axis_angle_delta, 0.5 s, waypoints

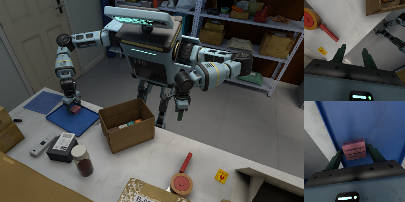R 450 -380 788, 1 -2 -100, 100 -7 1, 78. L 422 324 1011, 0 0 -100, -87 -49 0, 50. Base. Camera 1123 463 1729, -69 -28 -67, -40 92 2

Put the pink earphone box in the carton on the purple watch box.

right position: 0.0 0.0 0.0; gripper: 7.1
left position: 0.0 0.0 0.0
base: 0.0 0.0 0.0
